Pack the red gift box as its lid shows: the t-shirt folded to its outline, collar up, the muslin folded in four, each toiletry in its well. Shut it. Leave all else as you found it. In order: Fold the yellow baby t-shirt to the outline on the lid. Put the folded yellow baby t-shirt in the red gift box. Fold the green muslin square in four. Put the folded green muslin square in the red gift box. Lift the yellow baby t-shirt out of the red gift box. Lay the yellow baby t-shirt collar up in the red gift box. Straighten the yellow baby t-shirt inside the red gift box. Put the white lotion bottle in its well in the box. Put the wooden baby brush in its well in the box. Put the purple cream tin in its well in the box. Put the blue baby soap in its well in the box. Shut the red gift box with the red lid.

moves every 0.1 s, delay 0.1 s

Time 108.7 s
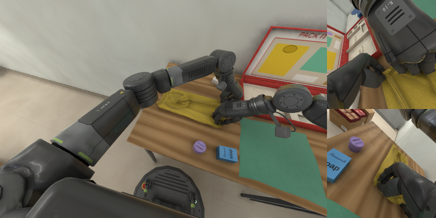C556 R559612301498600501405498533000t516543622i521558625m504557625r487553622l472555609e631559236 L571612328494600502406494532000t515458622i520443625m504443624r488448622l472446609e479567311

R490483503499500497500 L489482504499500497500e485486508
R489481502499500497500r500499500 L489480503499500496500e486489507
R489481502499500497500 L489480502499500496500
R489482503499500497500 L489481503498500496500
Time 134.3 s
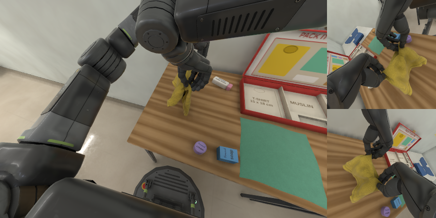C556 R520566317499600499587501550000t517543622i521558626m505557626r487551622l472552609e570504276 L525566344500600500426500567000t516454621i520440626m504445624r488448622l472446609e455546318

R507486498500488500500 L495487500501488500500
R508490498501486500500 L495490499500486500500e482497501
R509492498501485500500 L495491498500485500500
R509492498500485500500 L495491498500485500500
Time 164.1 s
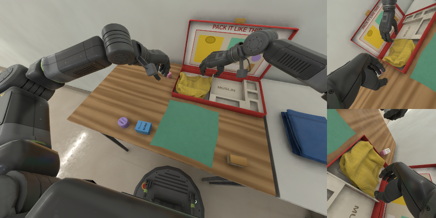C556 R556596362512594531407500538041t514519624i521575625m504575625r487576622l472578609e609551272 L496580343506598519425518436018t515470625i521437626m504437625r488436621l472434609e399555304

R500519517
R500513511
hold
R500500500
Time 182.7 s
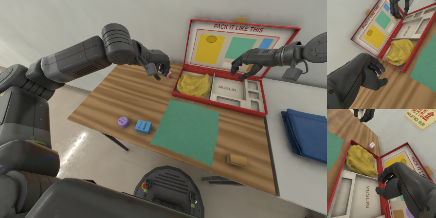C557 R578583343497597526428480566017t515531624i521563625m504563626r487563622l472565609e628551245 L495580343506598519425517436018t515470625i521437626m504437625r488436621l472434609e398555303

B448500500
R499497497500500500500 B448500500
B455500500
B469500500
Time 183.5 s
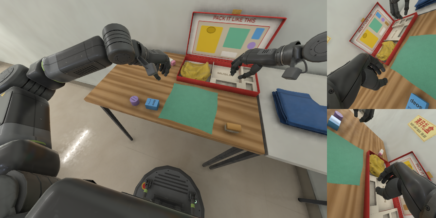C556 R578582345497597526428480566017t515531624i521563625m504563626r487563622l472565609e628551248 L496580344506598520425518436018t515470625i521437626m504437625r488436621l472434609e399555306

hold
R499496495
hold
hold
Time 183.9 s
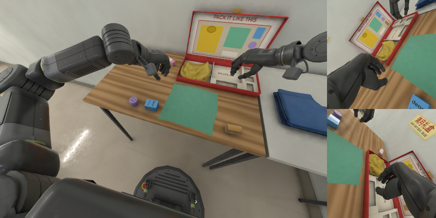C556 R578582344497597526428480566017t515531624i521563625m504563626r487563622l472565609e628551246 L496580343506598520425518436018t515470625i521437626m504437625r488436621l472434609e399555304

hold
hold
hold
R496501495499504501500 L501502498499498500500
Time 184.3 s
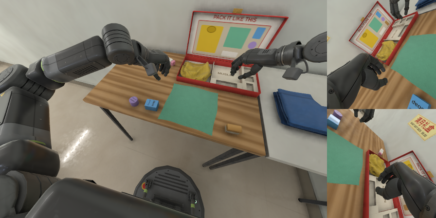C556 R578583344497597526428480566017t515531624i521563625m504563626r487563622l472565609e628551246 L496580344506598519425517436018t515470625i521437626m504437625r488436621l472434609e399555304

R494503492499509501500 L502505497499496500500
R492505490498512501500 L503508497498494500500
R491505489498513502500 L504508497498493500500
R490507488497514502500 L505509497498493500500
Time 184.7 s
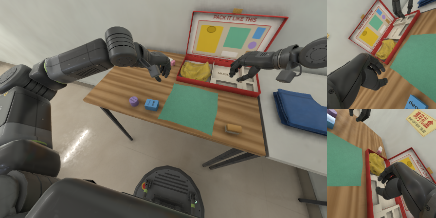C556 R576584342498597524435480574017t515531624i521563625m504563626r487563622l472565609e629550244 L496582343505598518429516432018t515470625i521437626m504437625r488436621l472434609e400556305

R490507488497515502500 L505509497498493500500
R489507488497516501500 L504510496497492500500
R489507487497516502500 L504510496497492499500
R488508487497517502500 L504511496497492500500
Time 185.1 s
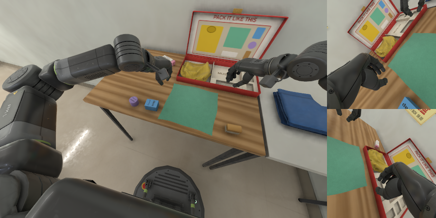C556 R573588337501598520453482586017t515531624i521563625m504563626r487563622l472565609e629550243 L498586342504599515436514424018t515470625i521437626m504437625r488436621l472434609e403557308

R488509486496517502500e498498505 L505511496497492500500
R487508486496517502500 L506512496497492500500
R488508486497518502500l500501500 L505512497497491500500
R488508486497518502500 L505511497497491500500
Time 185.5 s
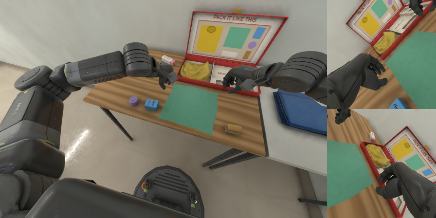C556 R568591331503599515475486596017t515531624i521563625m504563626r487563622l472565609e629549245 L501591341503599511446510417018t515470625i521437626m504437625r488436621l472434609e408560310

R488508486497518503500 L505511497497491500500
R488508487497518503500 L505511496497492500500
R489509487497518502500 L505512496497492500500
R489508487496517502500 L504512497497492500500
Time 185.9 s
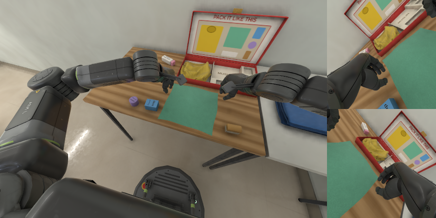C556 R564595326502599511501489599017t515531624i521563625m504563626r487563622l472566609e626551249 L503596339501600506457506410018t515470625i521437626m504437625r488436621l472434609e412562312

R489508487496516502500e489500518 L503512497498493500500
R489507487497516502500e489499518 L502513498499496500500e504504501
R490508488497515501500 L501515498
R493514491498510501500 L500515499
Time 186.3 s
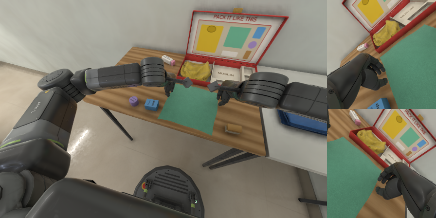C556 R559599321502600506525494597017t515531624i521563625m504563626r487563622l472566609e622551256 L504602338501600503465503406018t515470625i521437626m504437625r488436621l472434609e416565313

R496521495498505501500 L499515499
R499524498499502500500 L500513499
R500522499 L500511499
R500514499 L500506499
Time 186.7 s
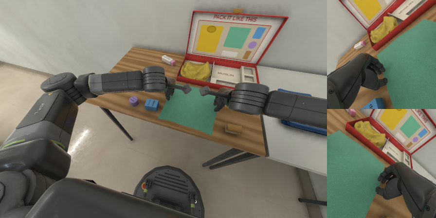C556 R557607318501600503535497594017t515531624i521563625m504563626r487563622l472566609e620555259 L504608338501600503465503406018t515470625i521437626m504437625r488436621l472434609e416568312

hold
hold
hold
R499500499 L500501499
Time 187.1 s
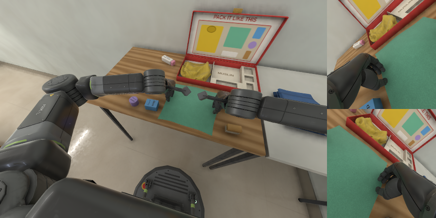C556 R558610318502600503535496594017t515531624i521563625m504563626r487563622l472566609e620558259 L504610338501600503465503406018t515470625i521437626m504437625r488436621l472434609e416569312

R499503500 L500503499
R499505500 L500505499
R500505499 L499505499
R500505499 L499505499
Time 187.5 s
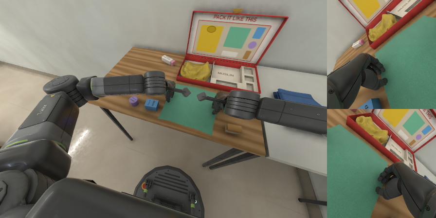C556 R557612319501600503535496594017t515531624i521563625m504563626r487563622l472566609e620558260 L505612338501600503465504406018t515470625i521437626m504437625r488436621l472434609e416569312

R500506499 L499507500
R500505500t501498500 L500506500t501501500
R501504500 L500504500
R501503500t501497501 Lt501502500
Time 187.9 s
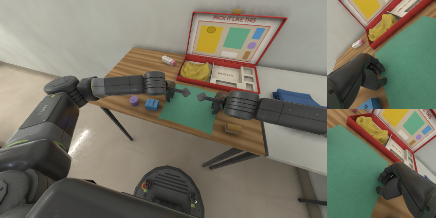C556 R557612319501600503535496594016t514532624i521563625m504563626r487563622l472566609e620559260 L505612339501600503465504406016t514468624i521437626m504437625r488436621l472434609e416570312

R501502500 L499503500
L499502500
R500501499t501497501
L500501500
Rt501497501 Lt501501501
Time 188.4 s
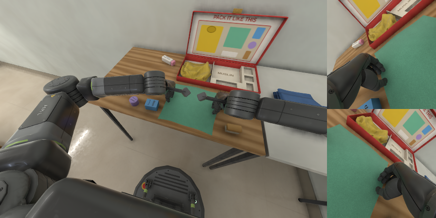C556 R557612319501600503535497594016t515531624i521563625m504563626r487563622l472566609e620559260 L504612339501600503465503406018t515470624i521437626m504437625r488436621l472434609e416570312

hold
hold
R500502499499500501500t501497501 L499502499498500500500
R500502500495500502500 L500502500495500502500
R500502500494500502500 L500502500494500502500
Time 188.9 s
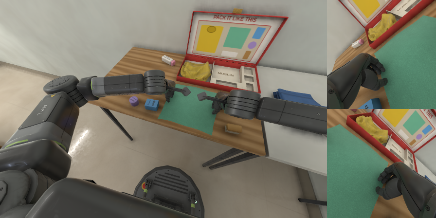C556 R557612319500600502535498594017t515531624i521563625m504563626r487563622l472566609e620559260 L504612339501600501465501406017t515469625i521437626m504437625r488436621l472434609e416570312

Lt501501500
Rt501497501
Ri500501500 L499502498t499499499i500499500
R500502498m500502500
Rt500498500 L499503498
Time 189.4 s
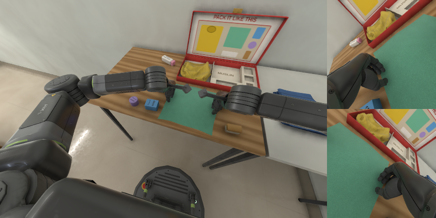C556 R557612319499600498535502594017t516530625i521563625m504563625r487563622l472566609e620558260 L505612339500600497465497406017t515469624i521437625m504437625r488436621l472434609e417569312

hold
R500503499
Ri500501501 L499503498499500501500
Lm500499501
Rm499501501
Rm500500501
Rt500499500
Ri500503500 Li499499501
R500503498501500499500 L499503498501500500500m501499501
R499503497502500499500t499500500i500503501 L499504498502500500500
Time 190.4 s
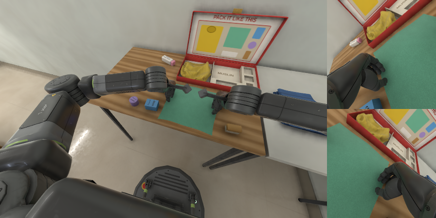C556 R557612319499600498535502594018t515529625i521562625m504563625r487563622l472566609e620559260 L505612339499600497465497406017t515469624i521437625m504437625r488436621l472434609e417569312

Ri500502501 L498504498501500500500
R500503498t500502500i500498500m500499500r500499500l500499500 Lt500499500i501501500m500501500r500502500l500502500
Rt500506499i500496499m500498499r500494500l500494500 Lt500497499i501503499r500507500l500507500
Rt501512497i500493498m500496499 Lt500499501i500501500r500502500l500501500
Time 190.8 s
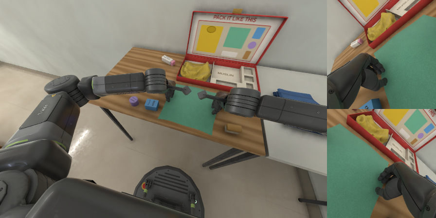C556 R557612319500600501535499594018t515530624i521564626m504563625r487563622l472566609e620559260 L505612339500600500465500406017t515469624i520437626m505437625r488436621l472434609e416570312

Rt501513496i500493498m500496499l501495500 Lt500498500i500503500r500505500l500504500
Rt501508498i500496499 Lt501494498i500504499m500502499l500503500
Rt500501500i500499500r500499500l500498500 L499503498t501490497i500506498m500503499r500505500l500505500
R500502498t500496502i500502501m500501501r500499500 Lt501494499i500504499
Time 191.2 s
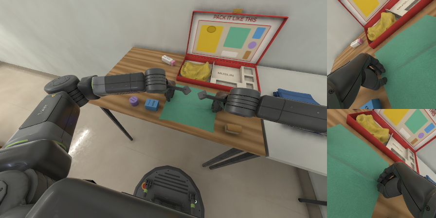C556 R557613319500600500535500594000t516542621i521557624m504558624r487557622l473559609e620559260 L505612339500600500465500406012t515466624i521440625m505439625r488442622l472439609e416570312

R500503498t499495502r500498500l500498500 Lt500499500i500501500
Lt499503501i500500501m500499501
Rt499496501r500498500 L499503499m500500501r500501500l501501500
Rm500500501l500499500 L499504499t499503501i500499501
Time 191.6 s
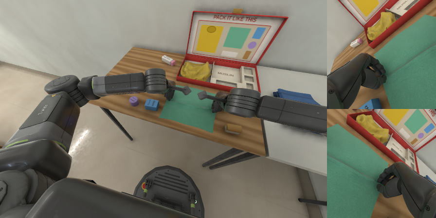C556 R557612319500600501535499594003t516540623i521557624m504558624r487555622l473557609e620559260 L505612339500600500465500406005t516462623i521443625m505441624r488445621l472442609e416570312

Rt500496501i500502501 Lr500501500l500502500
Rt500496501m500501501 Lt500502501
Rt500496501i500502501r500502500l500501500 Lr500499500l500499500
Rr500505500l500504500 L499503498i500498501r500496500l500496500
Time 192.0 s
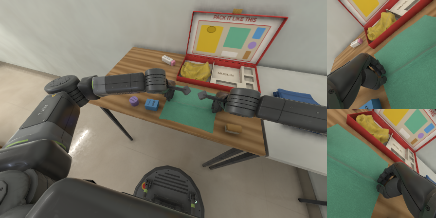C556 R557612319500600501535499594005t515538623i521557624m504558624r487555622l472557609e620559260 L505612339500600500465500406006t515464624i521444625m505442625r488446622l472444609e416570312

Rt499496502m500502501r500505500l500505500 Li500497501r500495500l500494500
Rt500498502i500501501m500501501r500502500l500503500 Li500498501m499499501r500497500l500497500
Rt500502500i500499500m500500501r500496500l500496500 L499504499t500496499i500501500m499500500r500504500l500504500
Rt501509497i500495498m500497499r500494500l500494500 Lt501492498i500503499m500502500
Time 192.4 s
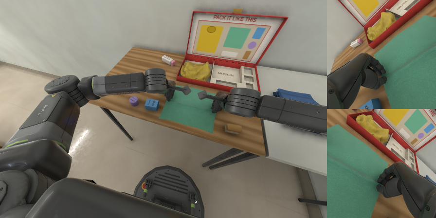C556 R557612319500600501535499594005t515538624i521558625m504558625r487559622l472561609e620559260 L505612339500600500465500406007t515465624i521443625m504441625r488441621l472439609e417570312

R500503499t501510496i500494498m500496499 L499503499t501490497i500504498m500502499
Rt501507498r500497500 Lt501490497i500505498m500502499
Rt501509497i500495499 L499503498t501489496i500506498m500502499r500501500
R500503498t501513495i499493498m500497499 Lt501486494i499508497m500503499
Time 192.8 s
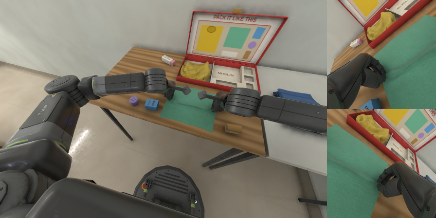C556 R557612319500600500535500594000t516541623i521555624m504555624r487553622l472555609e620559260 L505612339500600500465500406000t516458622i521445624m504443624r488446621l472444609e416570312

Rt502516493i499491497m500496499l500499500 Lt502480490i499512495m500505498
Rt502519491i499489496m500495498r500499500 Lt502479490i499513495l500501500
Rt503523489i499487495m500495498 Lt503478489m501504498
Rt504524488i499486494l500499500 L499504499i499514494m501504498r500501500
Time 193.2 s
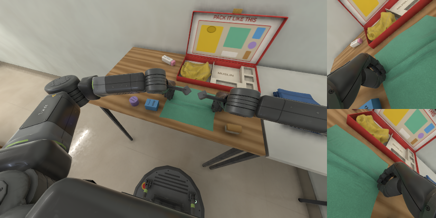C556 R557612319500600501535499594000t515543622i521555625m504553624r487552622l472554609e620559260 L505612339500600500465500406000t516457622i521445624m504446623r488447621l472445609e417570312

Rm501495498r500499500 Lt502478489i499515494l500501500
Ri500485494l500499500 L499503499m500505499
Lr500501500
Rt504524488m500494497
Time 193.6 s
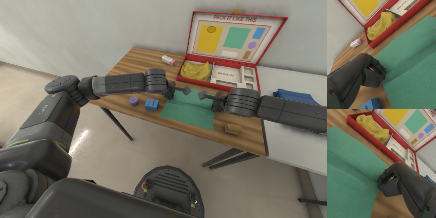C556 R557612319500600501535499594000t515544622i521555625m505553624r487551622l472553609e620559260 L505612339500600500465500406000t516454621i522447624m504446623r488448621l472446609e417570312

R500504498r500499500l500499500 Lt503479489m500505498r500501500l500501500
L499503499i498513494
hold
hold
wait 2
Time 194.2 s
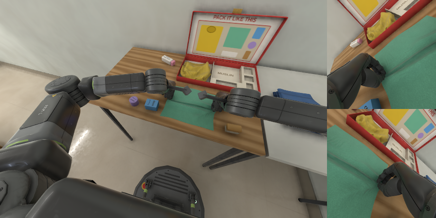C556 R557612319500600501535499594000t515544622i522554625m504553624r487550622l472552609e620559260 L505612339500600500465500406000t514454621i520447624m504447623r488449621l472447609e417570312

R499499498 L498499500
R499494498 L498494500
R500489499 L498489500
R500486499 L498487499
R500486499 L499486498i500514494
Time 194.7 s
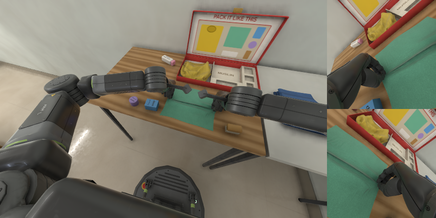C557 R557610318500600500535500594000t515545622i523554625m504553624r487550622l472552609e620558259 L505610338500600499465499406000t514453621i520447624m504447623r488449621l472447609e417569312

R500487498 L500486499
R500487499 L500487500r500501500
R500488500m501493497 L500489499t505483491l500501500
R499492500 L500492499t501509505i499500501m500498502r500502500l500502500
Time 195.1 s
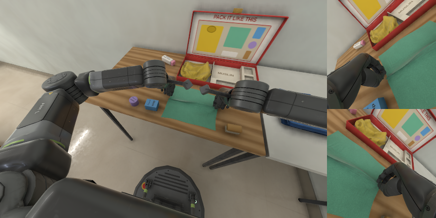C556 R557605318500600500535500594000t515545622i523554625m504553624r487550622l472552609e620556259 L504605338500600499465499406000t514451620i522447624m504448623r488449622l472447609e417566313

Lt501506505i499502501m500501502l500503500
Rm500493497 Li499504501m500502502r500499500l501499500
R500499499i497485494 Lt501496499i500505498m500501500
R500501499 L500500499t501497498i500502498r500498500l500497500
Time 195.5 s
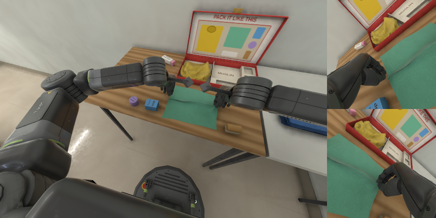C556 R557603318500600500535500594000t515545622i523554625m505553624r487550622l472552609e620555260 L504603338500600499465499406000t514457624i521446626m504448625r488451622l472449609e417566313

R500504499 L501501499t501499499i500502499
R499507499t505523488r500499500l500499500 L502503498t501507501i500497500m500495500r500493500l500494500
R499508499i499484493 L502503498t501506501i500498500m500498500r500496500l500496500
R499507499501500500500 L502504498501500500500t501509501i500494500m500493501r500492500l500494500
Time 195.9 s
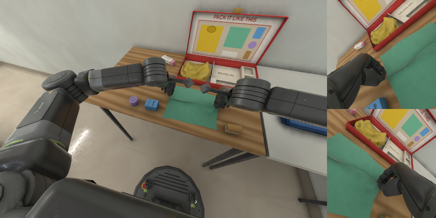C556 R557605318500600500535500594000t514545622i520554625m504553624r487550622l472552609e620556260 L505604338500600499465499406000t514457624i521446626m504447625r488448621l472445609e417566313

R500507499 L502504498t500504500i500497500m500498500r500498500l500497500
R500507500 L502504498t500506500i500495500m500495500r500494500l500494500
R500507500 L502504498t500503500m500498500r500498500l500497500
R499505499t504518491i500488494m501495498r500502500l500502500 L502505498t500505500i500495500m500494500r500494500l500494500
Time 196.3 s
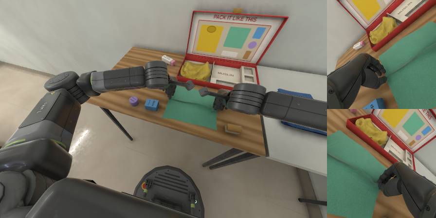C556 R557608318500600501535499594000t513545622i520554625m504553624r487549622l472551609e620558259 L506606338500600500465500406008t515465624i521441625m504442625r488441621l472439609e418567313

R499502499t503507498i501494498m500499500r500504500l500504500 L503505498501500499500t500509500i500491500m500491500r500491500l500491500
R498500499t502490502i501505500m500507501r500512500l500509500 L502504498
R498499500t501481503i501513501m500512501r500515500l500516500 L501504498
R498499500t502476502i500516500m500515500r501512500l500513500 L500504499
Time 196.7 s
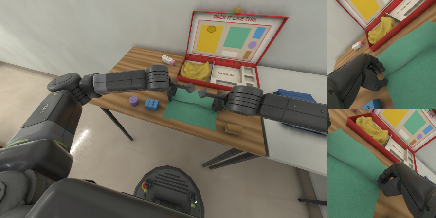C556 R557610318500600501535499594000t514544622i521555625m504555625r487554622l472555609e619559259 L507608337500600501465501406025t515473624i521433625m504433625r488432621l472430609e419569313

R498500500t500485501i500512500r500509500 L499504500
R498501499t500495500i500504500m500505500r500506500l501505500 L499504500
R499502499 L499504499
hold
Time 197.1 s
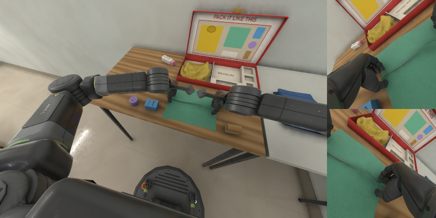C556 R556610319500600501535499594032t515523624i521570625m504569625r487568622l472569609e619559260 L507610337500600501465501406029t515475624i521431625m504431625r488430621l472429609e419570313

R500500499i500499500l500501500 L500500499
hold
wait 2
R500501499 L500501499
R500503499 L500503499
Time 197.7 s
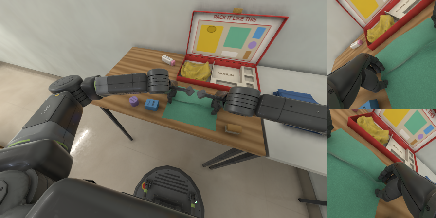C556 R556611319500600501535499594030t515524624i521569626m504569625r487570622l473571609e619559260 L507611337500600501465501406029t515475624i521431625m504431625r488430621l472429609e419570313

R500505499 L499505499
R500505500 L499505500
R500505500 L499505499
hold
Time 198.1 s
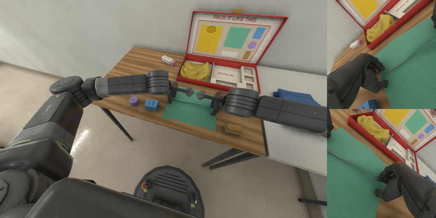C556 R556612319500600501535499594030t515524624i521569626m504569625r487570622l473571609e619560260 L507612338501600501465501406029t515475624i521431625m504431625r488430621l472429609e419571313

R500504500
R500503500 L499504500
R500502499t500501501
L499503500i499501500
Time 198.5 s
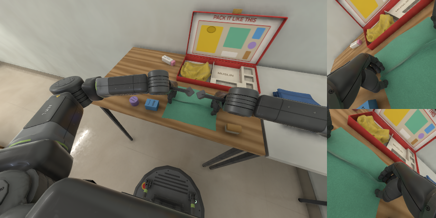C556 R556612319500600500535500594030t515524624i521569626m504569625r487570622l473571609e619560261 L507612338501600501465501406029t515475624i521431625m504431625r488430621l472429609e419571313

Lm501499500
R500502500
L499502499
Rt500501500
Rt501501499 Lm499500500
Li500499500
R500502499t501502499 Li501499500
hold
R500502499499500500500 L499503500499500501500
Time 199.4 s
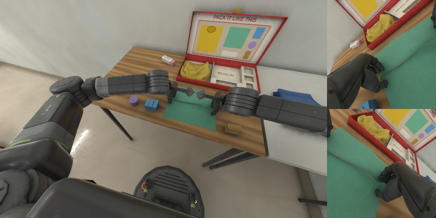C556 R556612319500600500535500594030t515524624i521569626m504569625r487570622l473571609e619560261 L507612337501600501465501406029t515475624i521431625m504431625r488430621l472429609e419571313

L500503500498500501500
R500503499499500500500 Lt500499501
Rt500499500i500499500r500498500l500498500 L499503499t500499500r500503500l500503500
Rt500507499i500496499m500499500r500494500l500494500 Lt501490498i500504500m500502500r500506500l500506500
